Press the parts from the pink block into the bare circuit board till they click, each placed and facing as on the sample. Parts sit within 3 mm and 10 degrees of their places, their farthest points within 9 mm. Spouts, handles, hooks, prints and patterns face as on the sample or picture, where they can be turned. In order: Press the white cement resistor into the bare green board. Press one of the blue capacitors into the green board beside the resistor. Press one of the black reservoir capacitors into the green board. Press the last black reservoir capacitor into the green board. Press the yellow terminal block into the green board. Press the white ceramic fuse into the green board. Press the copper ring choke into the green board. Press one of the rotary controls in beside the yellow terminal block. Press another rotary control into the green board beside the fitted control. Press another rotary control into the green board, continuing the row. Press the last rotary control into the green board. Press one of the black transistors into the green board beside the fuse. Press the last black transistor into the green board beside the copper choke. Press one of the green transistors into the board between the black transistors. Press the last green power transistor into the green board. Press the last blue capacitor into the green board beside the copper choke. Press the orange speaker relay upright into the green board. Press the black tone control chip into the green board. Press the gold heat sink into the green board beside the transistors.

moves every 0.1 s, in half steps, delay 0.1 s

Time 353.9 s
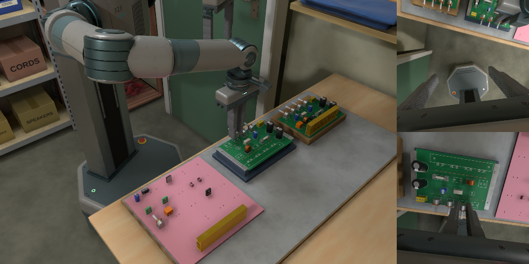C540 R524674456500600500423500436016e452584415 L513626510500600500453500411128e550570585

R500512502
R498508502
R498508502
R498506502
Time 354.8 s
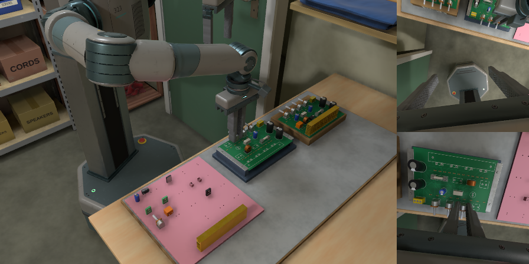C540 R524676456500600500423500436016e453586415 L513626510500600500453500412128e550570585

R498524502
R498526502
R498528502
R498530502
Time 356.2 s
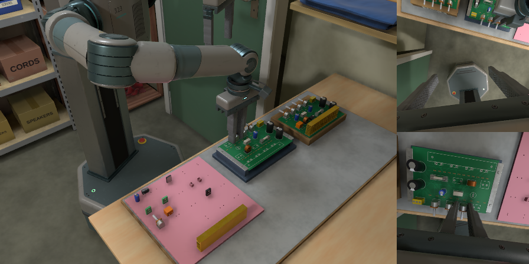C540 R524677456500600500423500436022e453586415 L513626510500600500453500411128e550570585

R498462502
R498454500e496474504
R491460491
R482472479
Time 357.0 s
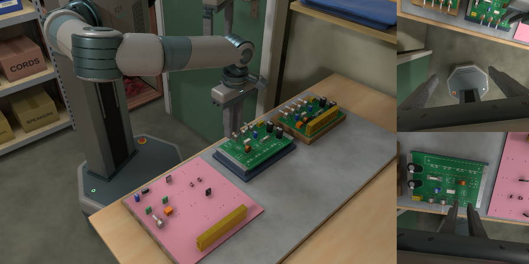C540 R519668448500600500423500436022e442582410 L513626510500600500453500412128e550570585

R413498382e388512452
R406498375
R404498369
R402498369
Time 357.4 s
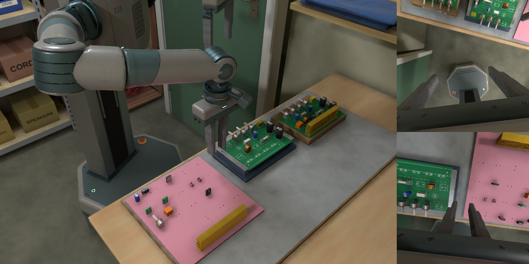C540 R505668429500600500423500436029e422584403 L513626510500600500453500412128e550570585

R404498369
R404498369e388524480
R406504371e401520487
R409510376
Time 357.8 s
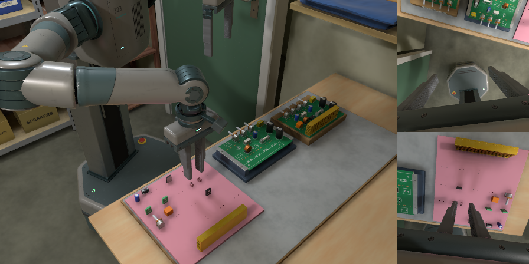C540 R489668407500600501423501436029e403589399 L513626510500600500453500411128e550570585

R418526390
R429536405
R445540428
R460534447
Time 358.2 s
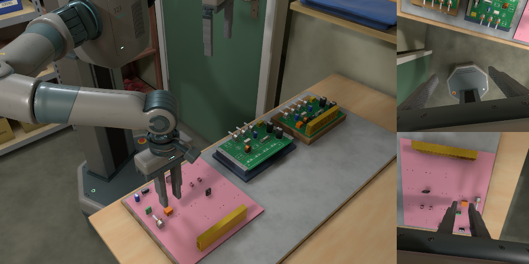C540 R476673388500600501423500436029e392593398 L513626510500600500453500411128e550571585

R476520470
R487510487
hold
hold
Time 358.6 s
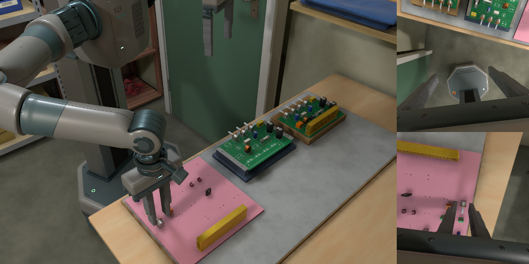C540 R472677383500600500424500436029e389595398 L513626510500600500453500411128e550571585

hold
R500508502
R500520502
R500528502
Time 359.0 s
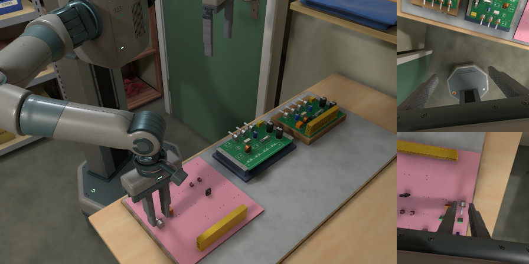C540 R472678383500600500423500436029e390596398 L513626510500600500453500411128e550571585

R500530502
R498524502
R500516502
hold
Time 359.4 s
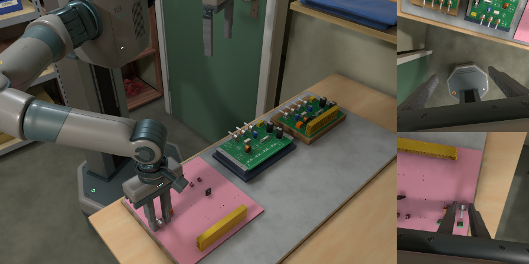C540 R472683383500600500423500436029e390597398 L513626510500600500453500411128e550571585

hold
hold
R498498504500500498471
hold
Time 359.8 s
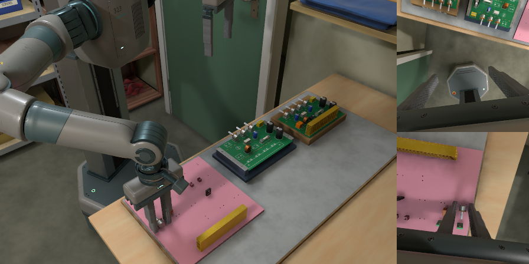C540 R472683383500600500423500436029e390597398 L513626510500600500453500412128e550570585

hold
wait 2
R498496502
R498492502
R500488502
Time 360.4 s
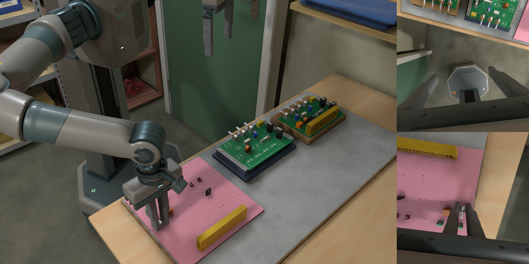C540 R472683383501600500423501436016e390597398 L513626510500600500453500411128e550571585

R500486502
hold
hold
hold
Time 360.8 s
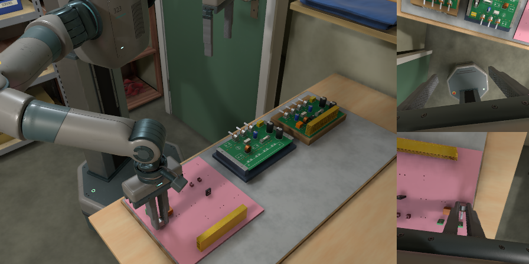C540 R472682383501600500423500436016e390597398 L513626510500600500453500412128e550571585

hold
R502486506e508486501
R507472514e510482501
R516452529e514480501
R527438546e524474502
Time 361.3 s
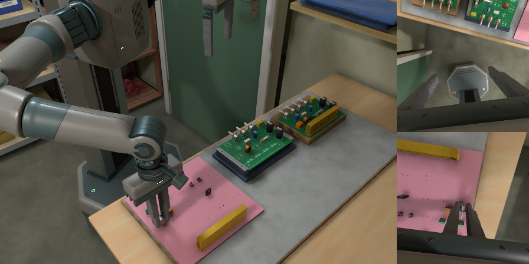C540 R473679384501600500423501436016e390595398 L513626510500600500453500411128e550570585

R543438569e542470503
R557446588500500502500e560468504
R570464609
R579478624
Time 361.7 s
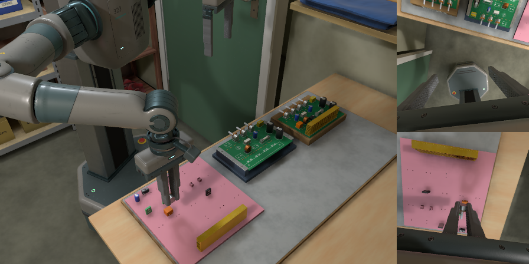C540 R480671395500600500423500436016e394591398 L513626510500600500453500411128e550571585

R584490634
R586496638
R588498638e618476523
R588498638
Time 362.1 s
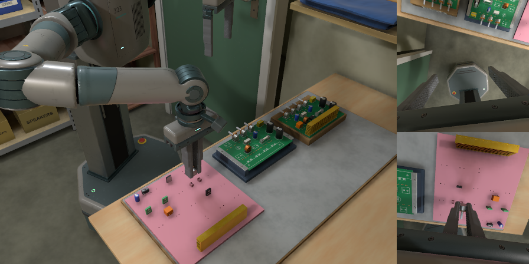C540 R496669418500600500423499436016e415586401 L513626510500600500453500411128e550570585

R586498636
R582498630
R575498615
R563498598e593486541
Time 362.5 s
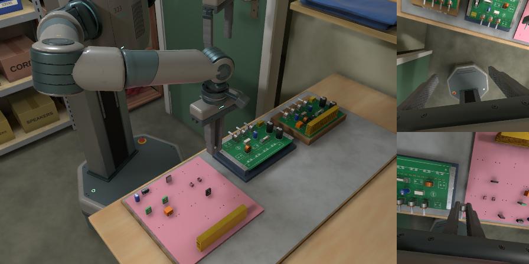C540 R510669439500600500423500436016e434583407 L513626510500600500453500412128e550570585

R548498577e575488537
R534498558e554492528
R521498535e535502517
R509498517
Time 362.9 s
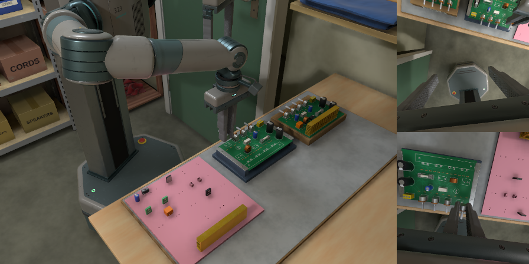C540 R517669449500600500423500436016e443581411 L513626510500600500453500412128e550570585

hold
hold
hold
R498506502
R500514502
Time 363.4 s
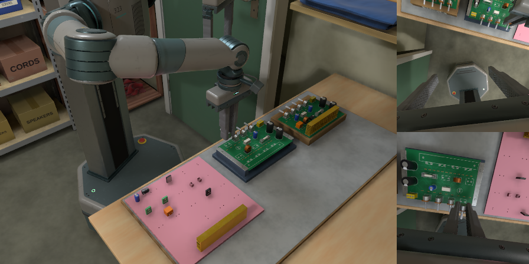C540 R518669450500600500423500436016e444582412 L513626510500600500453500411128e550570585

R498524502
R500526502
R500522502
R500518502
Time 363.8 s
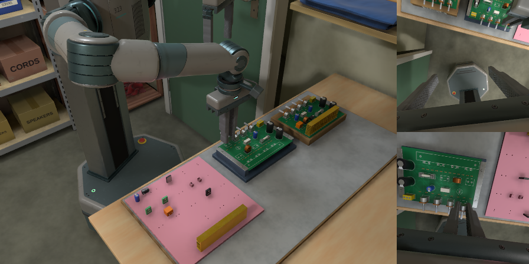C540 R518673450500600500423500436016e445584411 L513626510500600500453500411128e550570585

R498514502
R498510502
R498508502
R498508502
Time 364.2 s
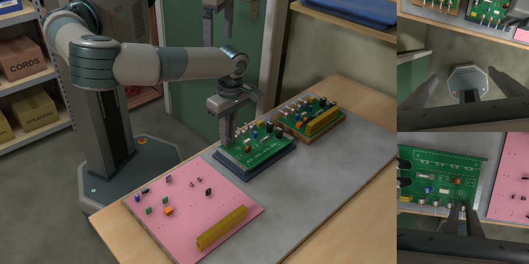C540 R518676450500600500423500436016e445585411 L513626510500600500453500411128e550570585

hold
hold
hold
R498508502
R498514502
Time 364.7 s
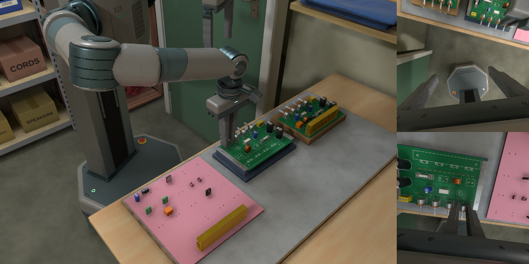C540 R518676450500600500423500436016e445586411 L513626510500600500453500412128e550570585

R498520502
R498524502
R498526502
R498528502
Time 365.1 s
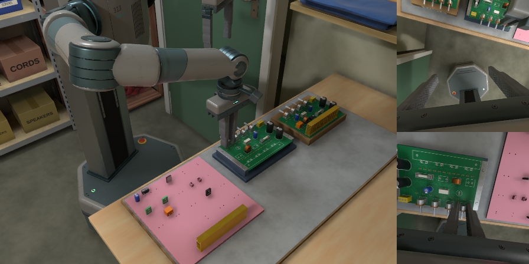C540 R518676450500600500423500436016e446586411 L512626510500600500453500412128e550570585

hold
hold
R498516502
R498506502
R498502502
